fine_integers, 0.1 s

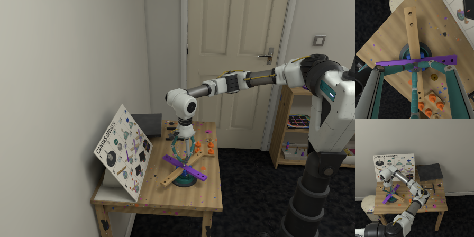R 549 -110 109, 0 0 -100, 31 -95 0, 16, tips 0 -10 198, 15 8 199, -14 8 199. Base. Camera 506 871 900, 6 -86 -50, -100 -7 0
54871,-11033,10939,-30990,-4931,-24,1616,0,-1006,19790,1501,761,19911,-1432,829,19888,0,0,0

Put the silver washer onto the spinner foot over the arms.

55002,-11038,10854,-30988,-4924,-37,149,0,-82,19477,19,-24,19348,-20,36,19333,-6,-4,-1
